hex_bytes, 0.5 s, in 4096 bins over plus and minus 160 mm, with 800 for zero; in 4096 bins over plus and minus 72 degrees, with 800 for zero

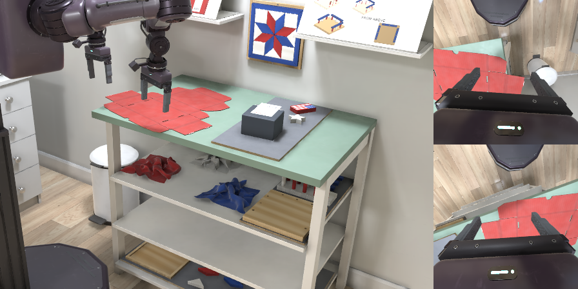R -188 619 1650, -6 100 6, -69 -9 72, 110. L -424 618 1895, 6 100 -6, -69 8 71, 110. Base. Camera 730, 2 42 91, 100 -4 0

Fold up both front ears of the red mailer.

8027F3871800800800000804808870800800800000800800800
